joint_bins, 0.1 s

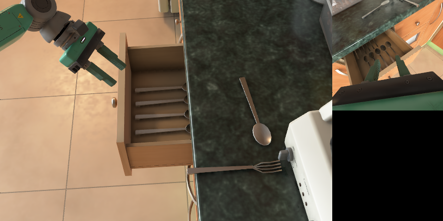R joints -22 -32 -32 107 -68 -74 -90, 193 160 200, 70 -32 -64, -42 -91 0, 43. Torso joints 410. Camera 326 -555 1015, -2 59 -81, 100 -4 -5

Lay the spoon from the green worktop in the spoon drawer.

136 138 129 126 135 120 125 96 128
